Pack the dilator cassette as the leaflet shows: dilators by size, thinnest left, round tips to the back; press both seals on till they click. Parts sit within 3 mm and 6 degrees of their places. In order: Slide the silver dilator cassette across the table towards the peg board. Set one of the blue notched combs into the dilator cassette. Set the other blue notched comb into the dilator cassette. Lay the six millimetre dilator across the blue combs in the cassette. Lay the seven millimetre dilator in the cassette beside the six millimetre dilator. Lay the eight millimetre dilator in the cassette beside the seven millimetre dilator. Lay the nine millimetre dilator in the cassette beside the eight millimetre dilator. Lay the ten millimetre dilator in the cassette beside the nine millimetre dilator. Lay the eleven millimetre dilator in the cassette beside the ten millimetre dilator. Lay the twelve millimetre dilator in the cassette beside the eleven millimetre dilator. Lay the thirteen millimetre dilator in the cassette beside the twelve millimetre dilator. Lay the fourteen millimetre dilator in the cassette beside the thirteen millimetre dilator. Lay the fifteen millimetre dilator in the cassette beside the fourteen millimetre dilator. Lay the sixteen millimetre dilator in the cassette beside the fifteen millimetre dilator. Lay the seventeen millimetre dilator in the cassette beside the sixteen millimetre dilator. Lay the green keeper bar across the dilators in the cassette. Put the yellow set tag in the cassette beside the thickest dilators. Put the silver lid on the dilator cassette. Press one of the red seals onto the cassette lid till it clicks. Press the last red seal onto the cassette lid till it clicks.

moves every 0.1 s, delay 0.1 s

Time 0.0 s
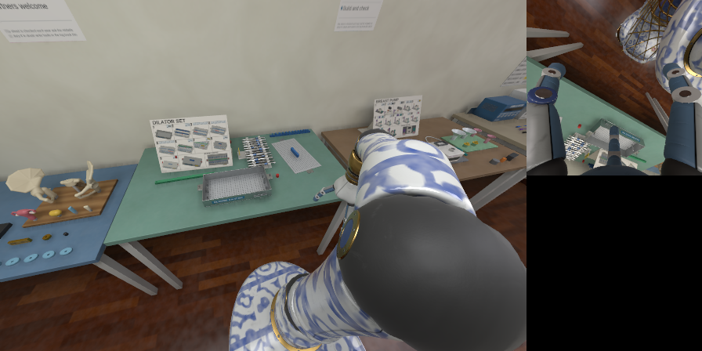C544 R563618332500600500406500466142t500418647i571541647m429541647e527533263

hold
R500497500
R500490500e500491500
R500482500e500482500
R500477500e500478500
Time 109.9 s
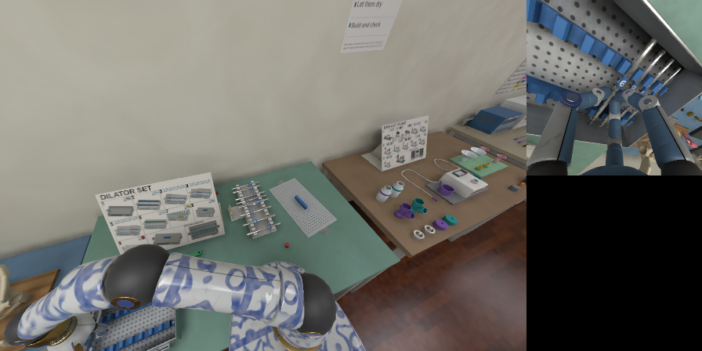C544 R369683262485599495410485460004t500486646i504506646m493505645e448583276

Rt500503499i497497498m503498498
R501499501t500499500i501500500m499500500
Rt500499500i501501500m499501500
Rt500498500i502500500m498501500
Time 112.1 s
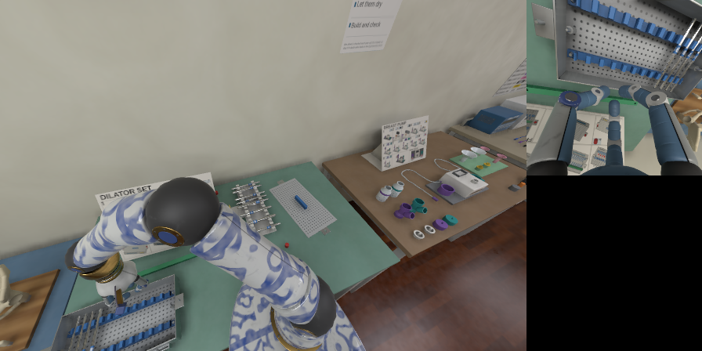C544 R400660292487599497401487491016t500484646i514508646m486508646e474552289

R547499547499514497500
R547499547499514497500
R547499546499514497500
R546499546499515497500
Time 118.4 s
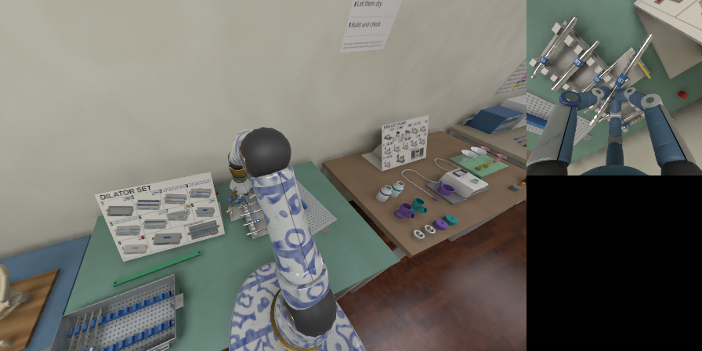C544 R476662375498600501434498575005t500485646i506506645m495506646e501549316

R463497446499481502500
R461497448499483502500
R459498448499484502500
R458499448500484502500
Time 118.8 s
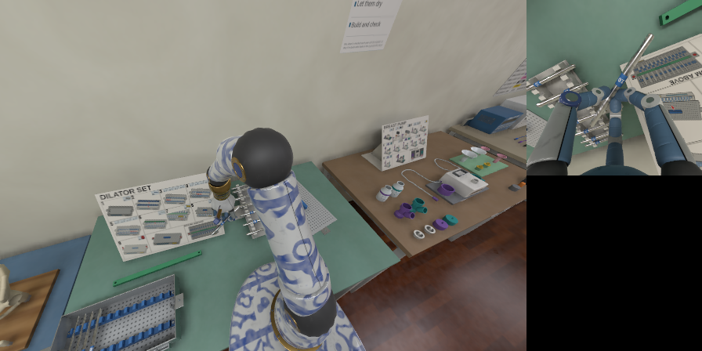C544 R460660352495600500416496554005t500485646i506506645m495505646e500543305

R457500450500484502500
R456500451499485502500
R455500452499486502500
R455501453500486502500
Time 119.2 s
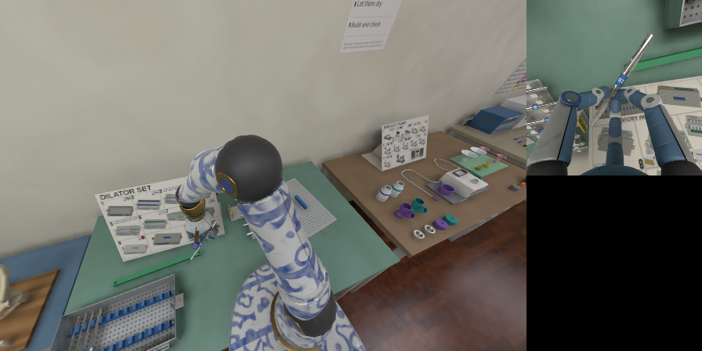C544 R441660331493600499406494533005t500485646i506506645m495505646e495543298

R455501454500486503500
R455502454500487503500
R454502454500487502500
R454502453501486502500e472512485
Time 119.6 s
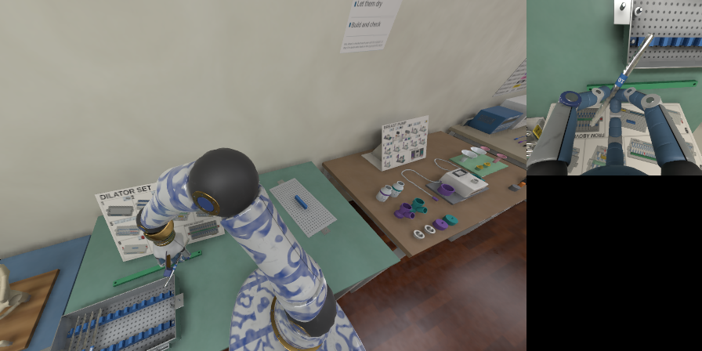C544 R422661311491600498401491513005t500485646i506506645m495505646e486546294

R454502454501486503500e473514484
R454502454501486503500e473517486
R454502455500486503500e472519486
R453502455500486503500e471522484
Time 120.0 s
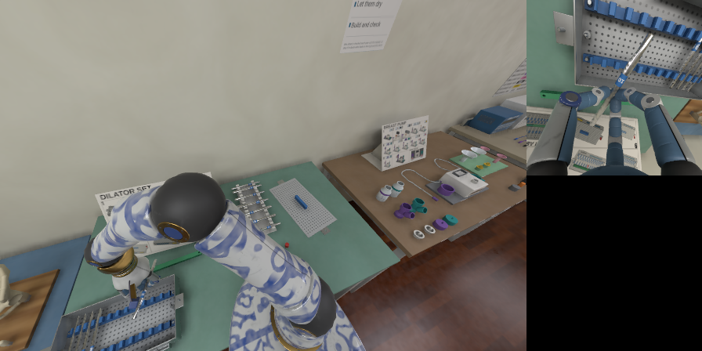C544 R402662291489599497401489492005t500485646i506505645m495505646e474552288

R454504455501486503500m513489491e471525484
R455507457501487503500e472529483
R463512464501489503500e475529485
R473518474501492503500
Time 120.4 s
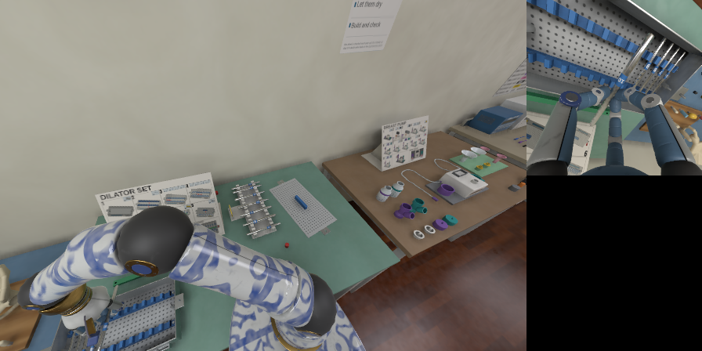C544 R382664272487599496405487472004t500485646i506505645m495505646e461564281

R484518486
R493515494500498502500
R498510500
R500506501
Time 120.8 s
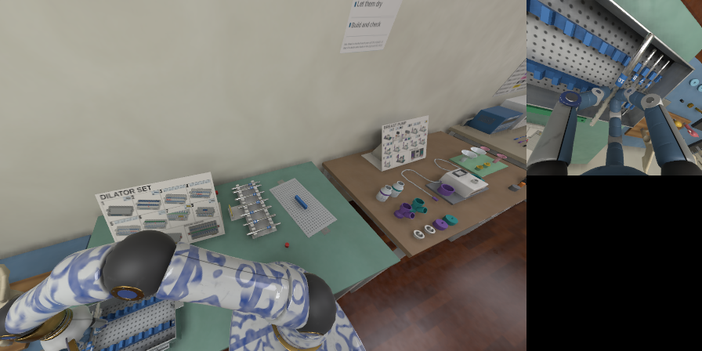C544 R374671264486599496408485465004t500485646i506505645m495505646e454572277

R500503501
hold
hold
hold
hold
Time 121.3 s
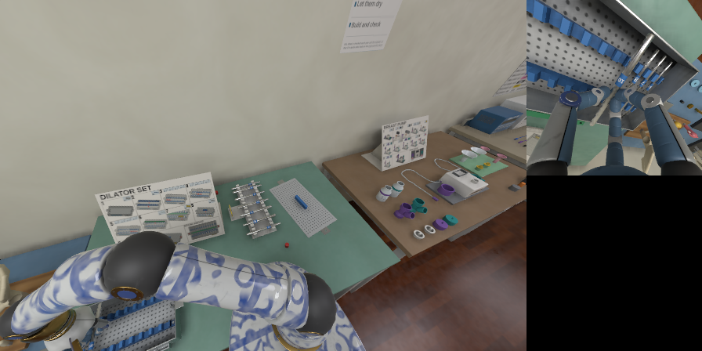C544 R373673264485599496408484464004t500485646i506505645m495505646e454573277

R500509501501501500500
R499518501502502501500
R499521500502502501500
R500518500
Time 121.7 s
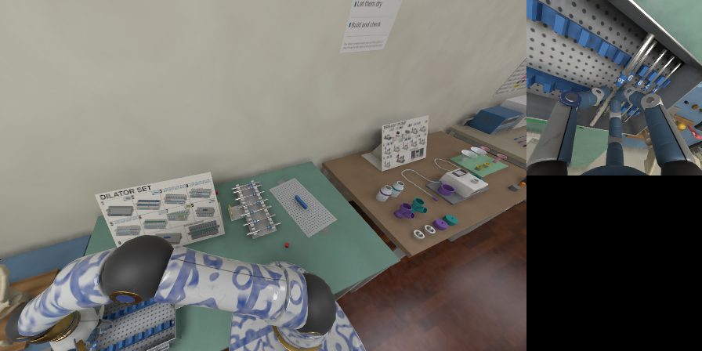C544 R373678265484599498407484466004t500485646i506505645m495505646e453575276

R501513501
R500508501
R500504500
Rt500510495i491493494m509491493
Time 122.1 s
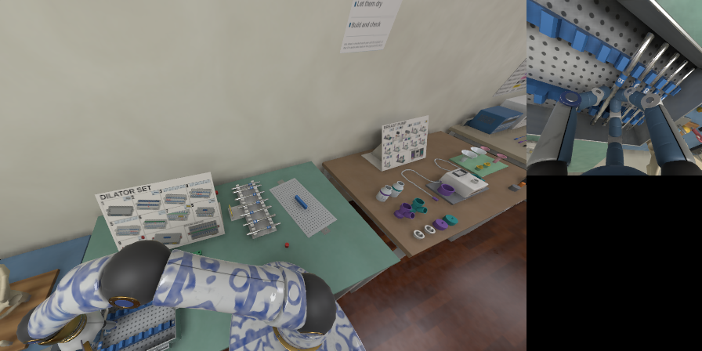C544 R373684265484599499407484466004t500485646i506505645m495505646e451578275

R501500500t500503498i497498498m503497498
Rt500499500i501500500m499500500
Rt500499500i501501500m499501500
Rt500499500i502501500m499501500
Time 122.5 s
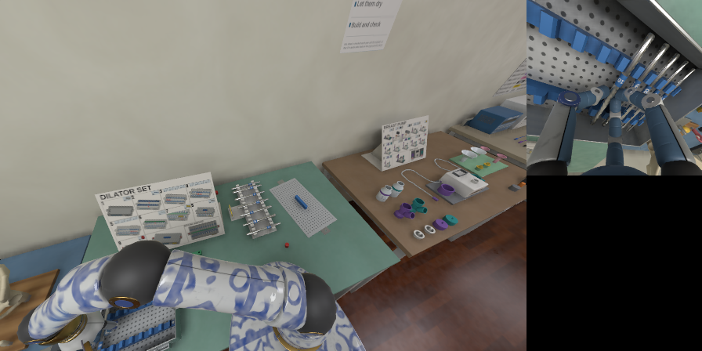C544 R373683265484599499407484466007t500483646i507506645m494506646e451578275

Rt500498500i502501500m498501500
Rt500498500i503501500m497501500
R500498500i502501500
R500488500t500501499
R500476500t500503500
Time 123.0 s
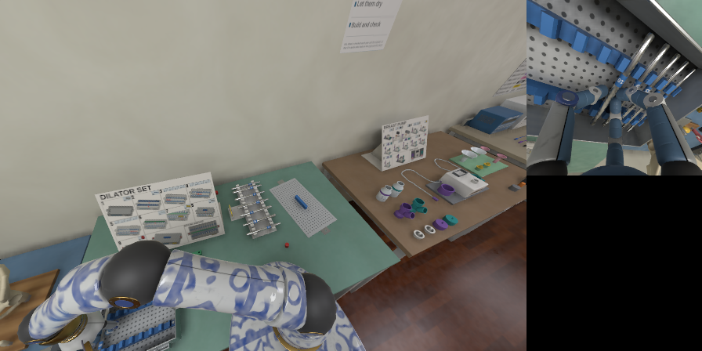C544 R373683265484599499407484466011t500481646i509507644m492507646e451578275

R501467500i503501501m497501500
R502465502500499500500i503501501m495502500
R508465506501497499500i504501501
R516467511501494499500t500499500i503501501
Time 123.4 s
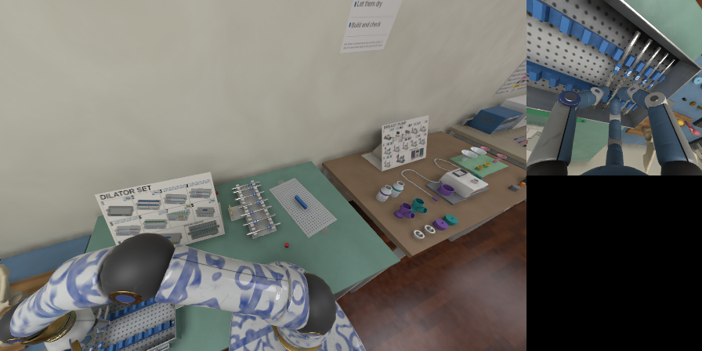C544 R374671265483599499408484466013t500484646i511508645m489508646e455571276

R528476520501490499500m498500501
R539486529502486499500
R547494534503484498500
R550499535503482497500
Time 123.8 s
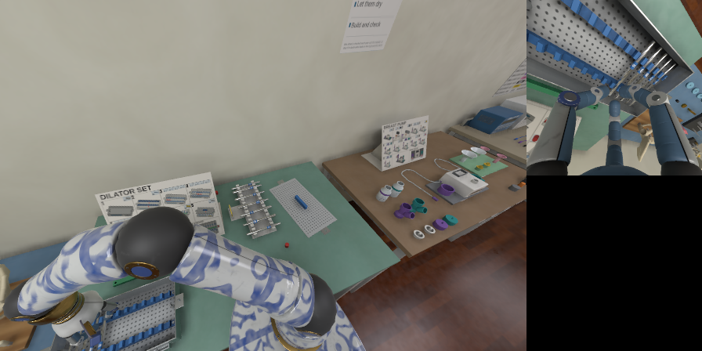C544 R385661273484599499413485453018t500483646i514508646m486509647e465559282

R551502536503482497500
R551503537503482498500
R551502537502482498500
R551502537502481497500
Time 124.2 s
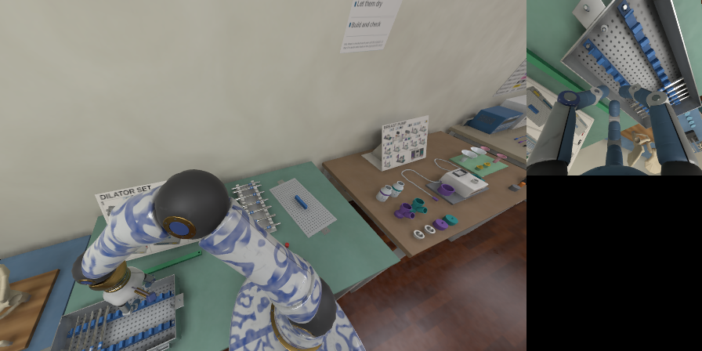C544 R406661288487599499428490432018t500483646i514508646m485509647e478549290

R550502536503481497500
R551503536503482497500
R551502536502482497500
R551502537502482497500
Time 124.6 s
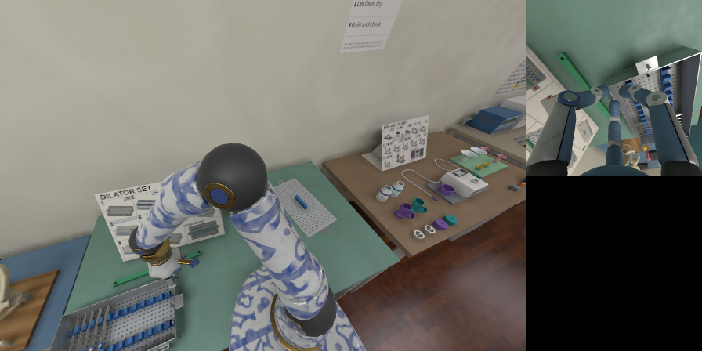C544 R428662303490600500449495414018t500483646i514508646m485509647e492543297

R551502537502482498500
R550502536502482498500
R550502536502482497500e524495504
R551502536502482497500e522496503
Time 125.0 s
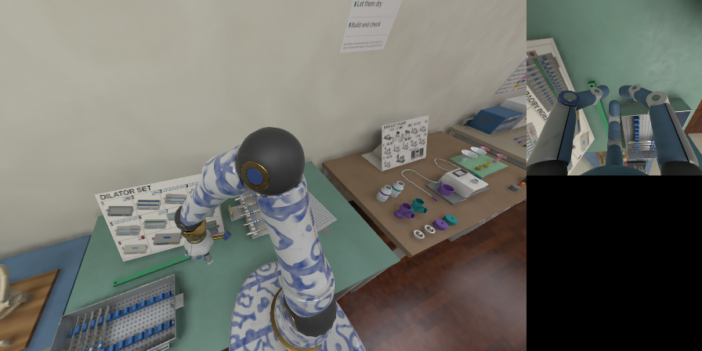C544 R450663319493600500473498404018t500483646i514508646m485509647e505540301

R551501536501482497500
R551500536501482497500
R551500536502482498500
R551501535502482498500
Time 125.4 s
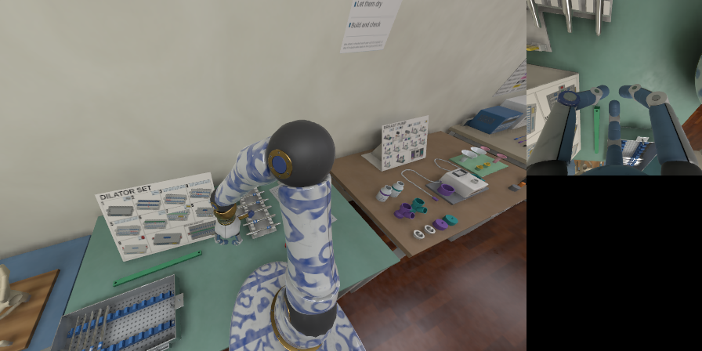C544 R472664334496600500500500400018t500483646i514508646m485509647e515539303

R551502534501482497500
R548504532501483497500
R539510526501486498500
R528516518501490498500
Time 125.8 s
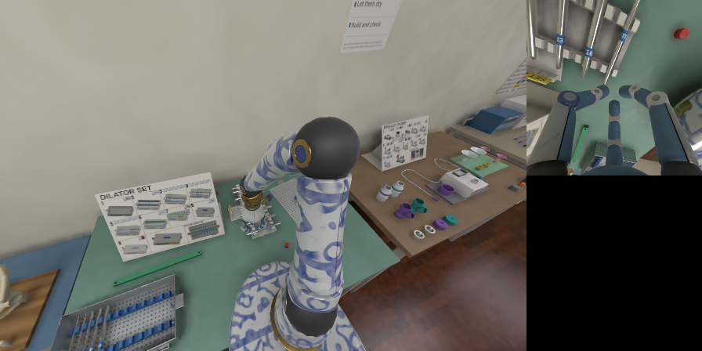C544 R494665348499600500525500403018t500483646i514508646m485509647e525540307

R515517510501494499500
R506514504e504507513
R502509501e502505509
R500506501e500503505
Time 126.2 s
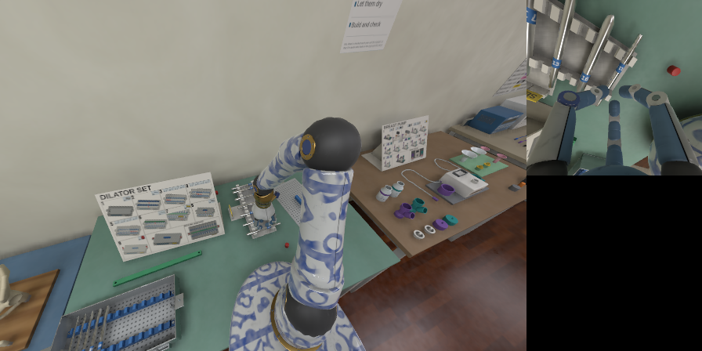C544 R502672353500600500535500406018t500483646i514508646m485509647e529543314

Re499502502
hold
hold
hold
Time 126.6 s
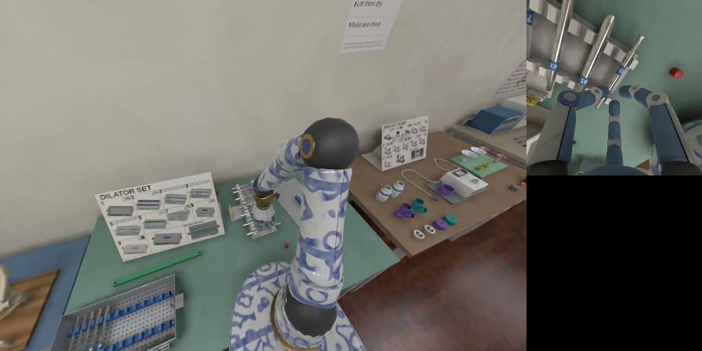C544 R502673353500600501535501406018t500483646i514508646m485509647e529544315

hold
R501510500499500499500
R501520500
R501522500
R500518500
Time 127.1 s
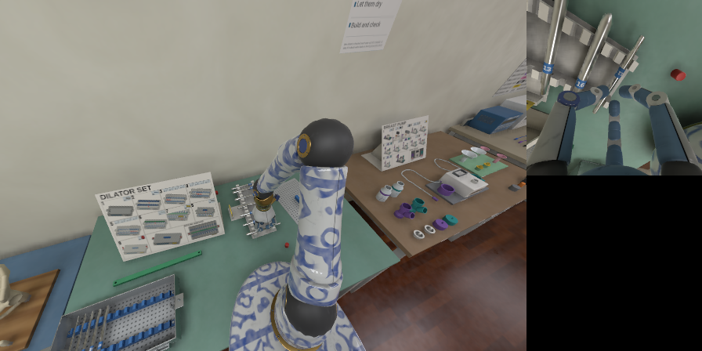C544 R502677353501600500535499406018t500483646i514508646m485509647e528546319

R500513499
R500508500
R500504500
hold
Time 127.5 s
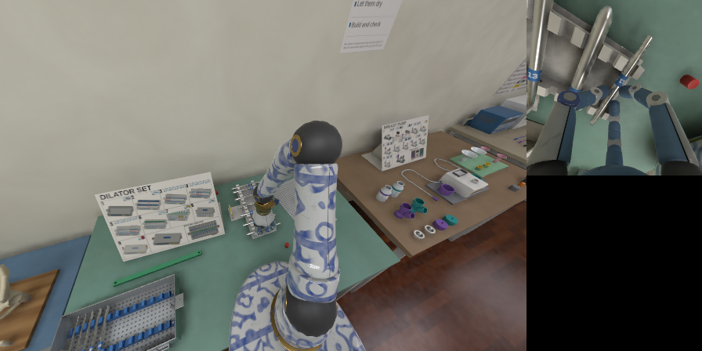C544 R502683353501600500535500406018t500483646i514508646m486509647e526549323

hold
hold
Rt500505501i497498501m505497500
hold
Rt500499500i496498500
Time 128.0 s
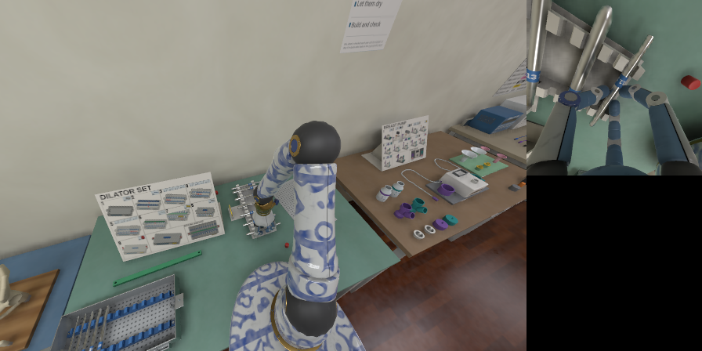C544 R502684353501600500535500406016t500484647i514508647m487508647e526550324

Rt500503499i498499499m502498499
Rt500509496i493495496m508494495
Rt500515494i487492492m514491491
Rt500517491i484489489m517489488
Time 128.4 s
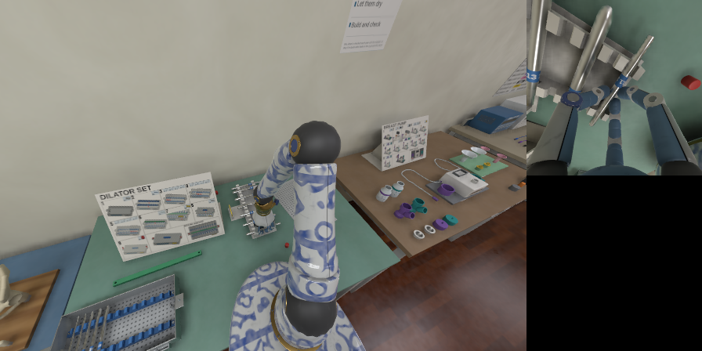C544 R502684353501600500535500406010t500485647i510507646m491507646e526550324

hold
Rt500516492i488491492m512490491
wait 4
R500499499
hold
hold
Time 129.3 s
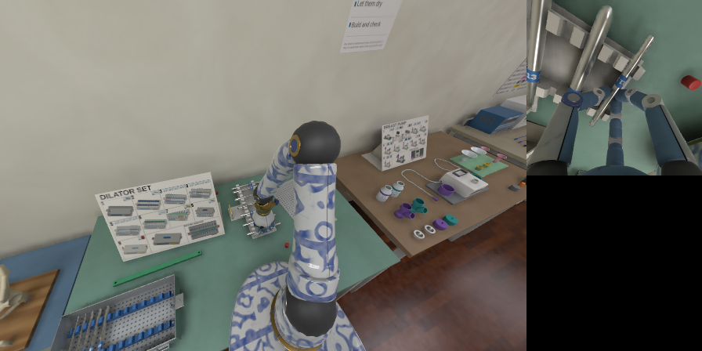C544 R502684353501600500535500406005t500485647i506506644m495506644e526550324

R501485500
R500471499
R495463495500502500500
R486462491500505501500
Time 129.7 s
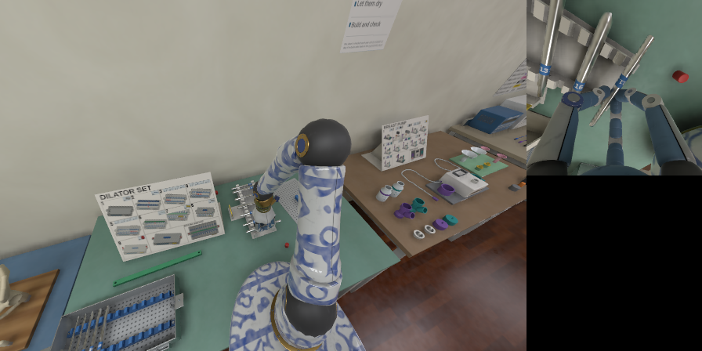C544 R502676353501600500535500406005t500485647i506506644m495506644e528546319

R473470482499510501500
R462481472498515501500
R452491466498517502500
R448496463499519502500
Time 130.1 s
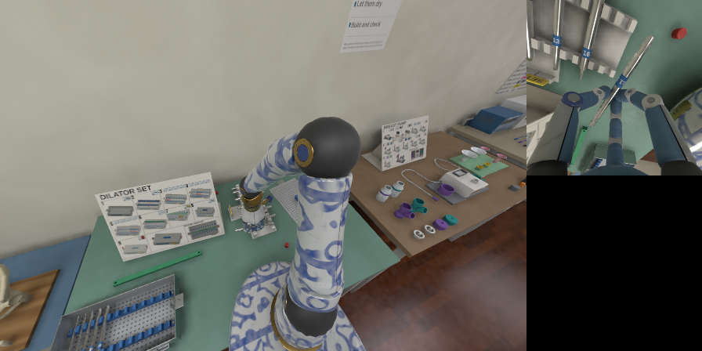C544 R489665344500600500519500402005t500485647i506506644m495506644e525540307

R447499462498520502500
R445499461498520502500
R445500461498520502500
R446499460498520502500
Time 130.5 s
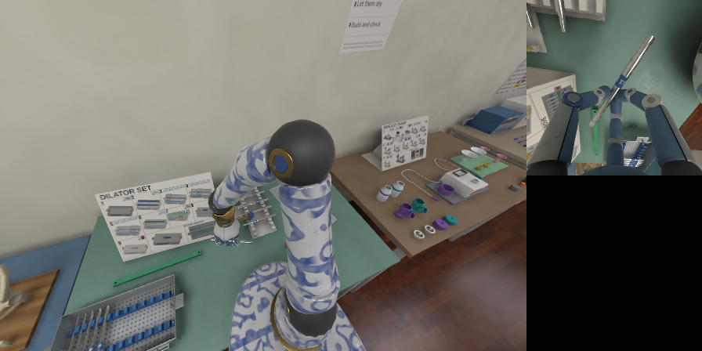C544 R466664328497600499490499400005t500485647i506506644m495506644e514539303

R446499461498520503500
R446500461497520503500
R446500461497520502500
R446500461497520502500
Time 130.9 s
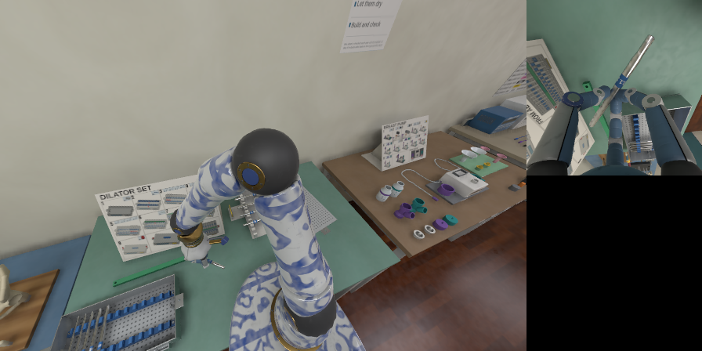C544 R443664312494600498462496408005t500485647i506506644m495506644e502541301

R446499461498520502500
R446499461498520502500
R446499462497519502500
R446499462497519502500
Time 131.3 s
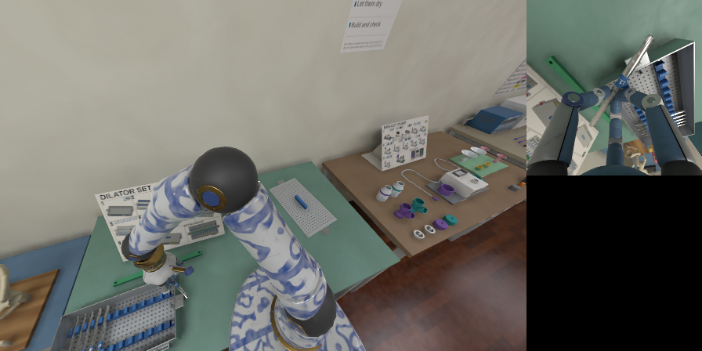C544 R420664295492600497437493423005t500485647i506506644m495506644e487546297

R446499462497520502500
R446500461497520502500
R446501462497520502500
R448503463497519502500
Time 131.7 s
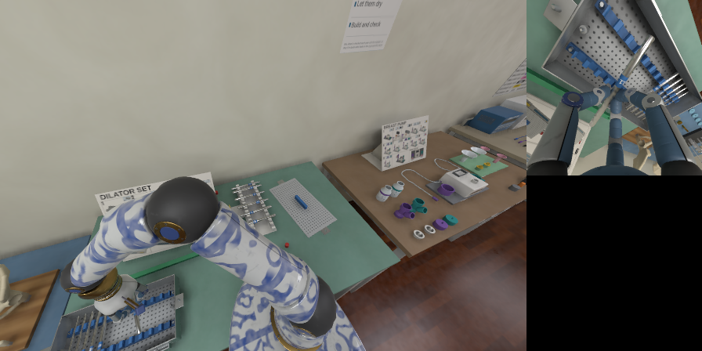C544 R397664279489599496418489444005t500485647i506506644m495506644e472554289

R457510469497516502500
R468517478498511502500
R481518488499506502500
R491515495500503502500
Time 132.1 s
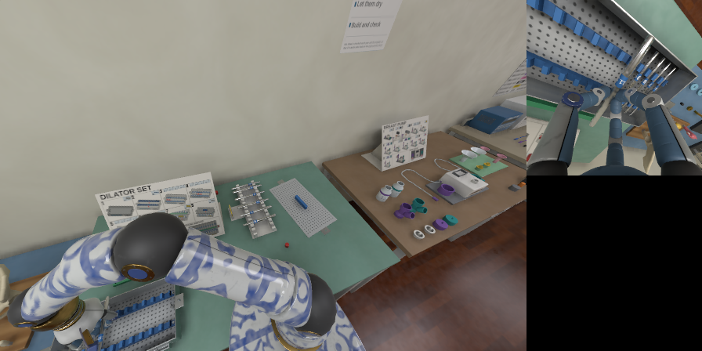C544 R380669267487599495408486463005t500485647i506506644m495506644e459566281

R497511499
R500507500
hold
hold
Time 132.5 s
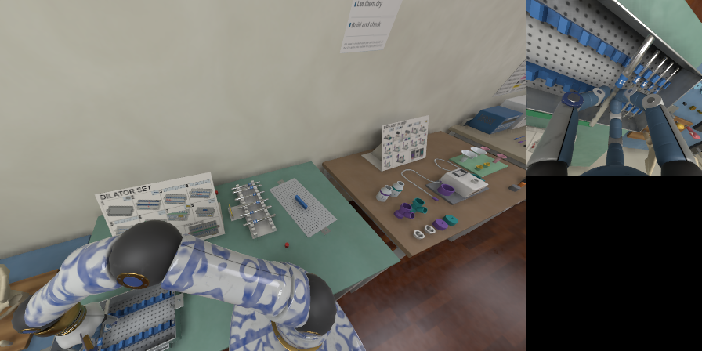C544 R379673266486599496408485464005t500485647i506506644m495506644e457569280

hold
R500500501
hold
hold
hold
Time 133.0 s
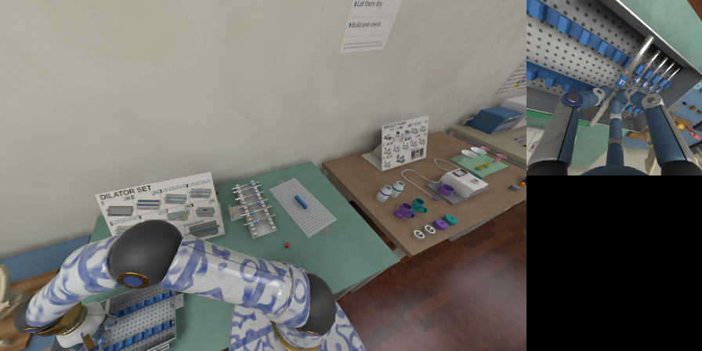C544 R379673266485599496408485464005t500485647i506506644m495506644e457569280

R501508500
R501516500
R501520500
R501518500
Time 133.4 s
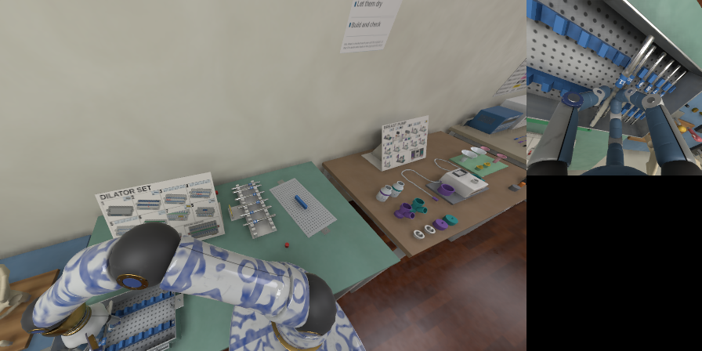C544 R379678266485599496408485464005t500485647i506506644m495506644e455571280

R501513500
R500508500
hold
R500501501i489491492
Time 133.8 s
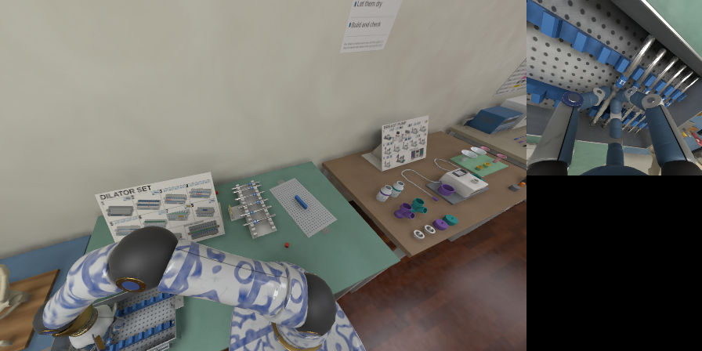C544 R379683266485599496408485464005t500485647i506507644m495506644e453574280

R501500501t500511494i494494495m506493495
Rt500503498i503499500m497498500
Rt500497499i509502502m490502502
Rt500496499i510502502m489502502
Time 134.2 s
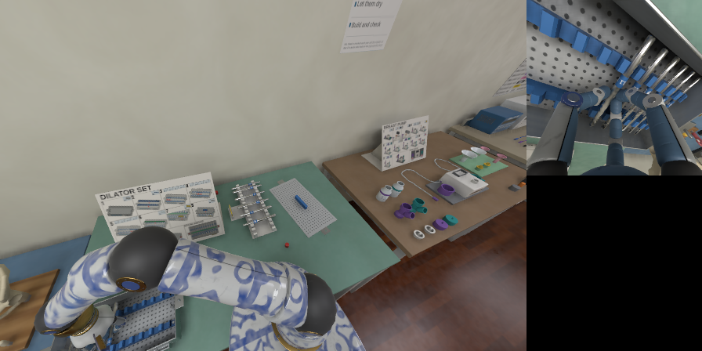C544 R379684267485599496408485464008t500485647i507507644m493507645e453574280

R501499500i510502502m489502502
Rt500498500i507501502m492501501
R501498500i503500501m498500500
R500487500t500504499i495497498m506497498
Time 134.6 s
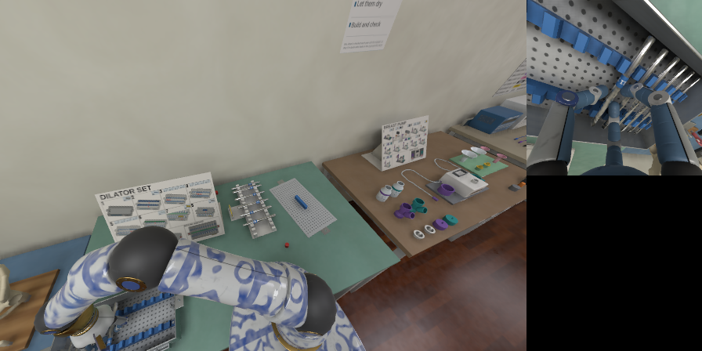C544 R379683267485599496408485464023t500481646i517509647m483509646e453574280

R500475500t500509496i488493494m513493494
R501466501t500513494i482490490m518490490
R503463503500498500500t500498502i502502502m497502502
R510464510501495500500t500493504
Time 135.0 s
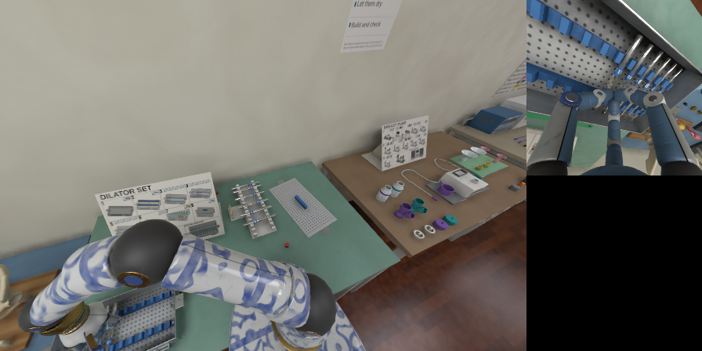C544 R380672267485599496408484464000t500490642i506503641m494503641e457569280

R519468520501492500500
R529475532502488499500
R538483540503484499500t500499500
R543490545503483499500
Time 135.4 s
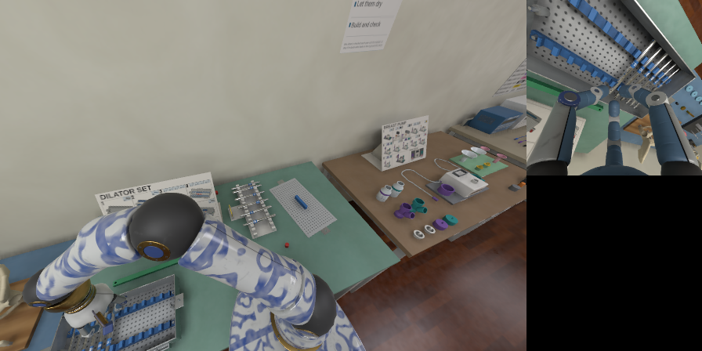C544 R389660277486599496414485451019t500482647i515509647m485508647e466558285

R545494546503482499500
R544496547503481498500
R544496547502481498500e530485517
R544497546502482498500e530487515
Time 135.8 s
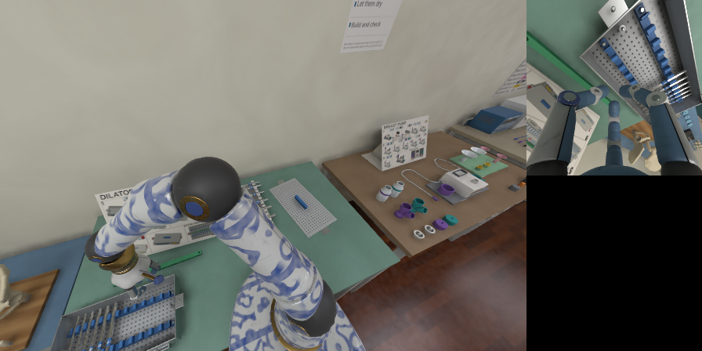C544 R408658296488599497430489429019t500482647i515509647m485509647e480549295

R544497547503482499500
R543497547503482499500
R543496547502482498500
R543496547502482498500
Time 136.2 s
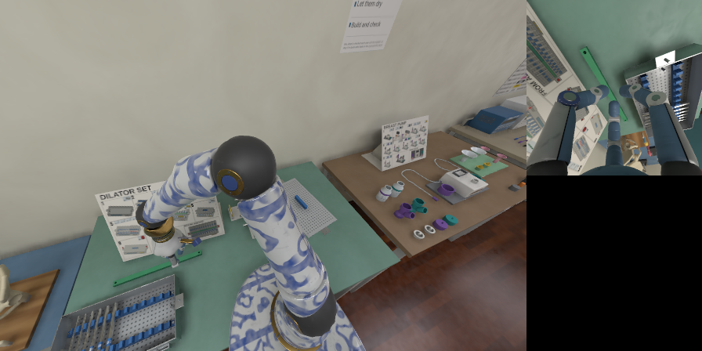C544 R427656316490599497451492413019t500482647i515509647m485509647e494544301

R543497548503482498500
R541498548503482499500
R540498548502483499500
R539498550502483498500
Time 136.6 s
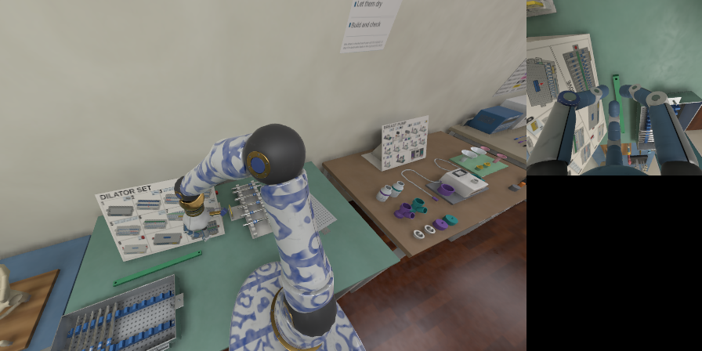C544 R445655336492600497476496403019t500482647i515509647m485509647e505543307

R537500552502483498500
R534501554502484499500
R531502555502485499500
R528504557502486498500
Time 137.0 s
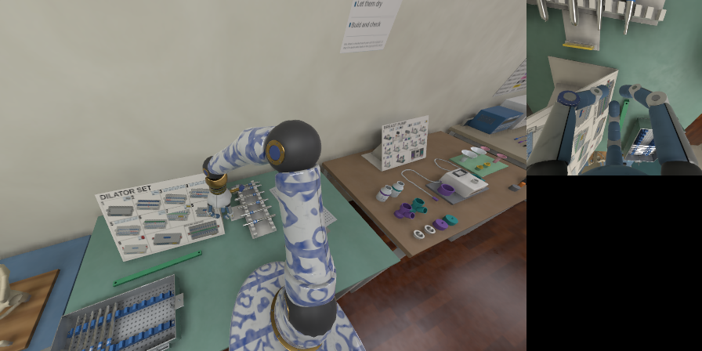C544 R461655358494600498500498400019t500482647i515509647m485509647e514545315

R525505558502487498500
R521506559502488498500
R518507560502489499500
R515509561502490499500
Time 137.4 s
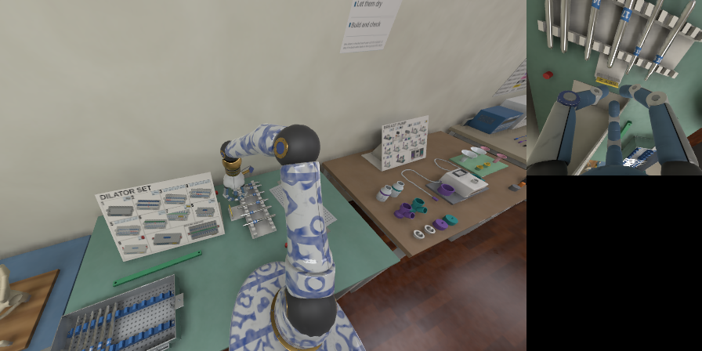C544 R471657383498600498519498402019t500482647i515509647m485509647e518554328

R512511562502491499500
R507514561502493499500
R504518558502494498500
R502523546502495498500
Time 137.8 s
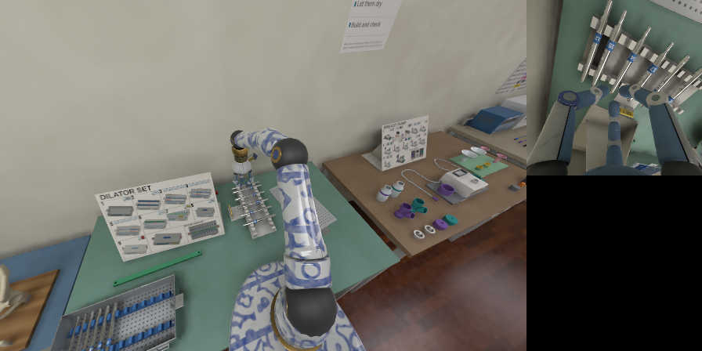C544 R477662409499600498531498405019t500482647i515509647m485509647e518571343

R500525532
R499521517502499500500
R498516508
R498510503
